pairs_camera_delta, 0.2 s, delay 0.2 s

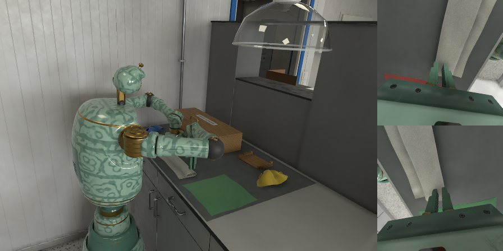R 18 222 1427, -5 94 33, 88 -11 47, 10. L -86 154 1599, -5 94 34, -87 13 -48, 10. Base. Camera 1644, 5 -94 -34

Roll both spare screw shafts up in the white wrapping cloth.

R: position x=+1 y=+3 z=+2 rotation rx=+0.1 ry=+0.1 rz=-0.1 | L: position x=+1 y=+3 z=+2 rotation rx=+0.0 ry=+0.0 rz=-0.1 | base forward=+0 left=+0 turn_left=+0.0
